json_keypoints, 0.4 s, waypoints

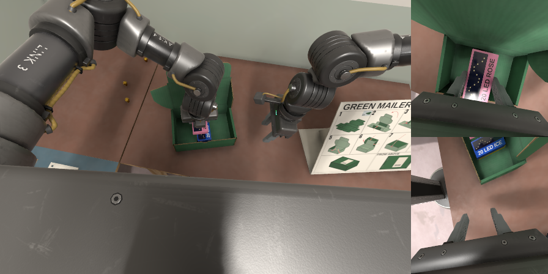R 391 -173 184, 0 18 -98, 100 0 0, 50. L 450 48 123, 27 5 -96, 17 -99 0, 54. Base. Camera 109 3 741, 41 3 -91, 6 -100 0
{"right": {"points": [390.6, -194.0, 301.9, 355.6, -173.0, 183.7, 425.5, -172.8, 183.7]}, "left": {"points": [417.7, 41.6, 238.4, 456.6, 11.2, 123.0, 444.2, 84.1, 123.3]}, "base": [0.0, 0.0, 0.000]}

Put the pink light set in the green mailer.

{"right": {"points": [391.0, -193.7, 301.7, 355.9, -172.7, 183.6, 425.9, -172.5, 183.5]}, "left": {"points": [428.2, 31.8, 177.1, 469.7, 2.5, 62.7, 456.6, 72.9, 62.3]}}
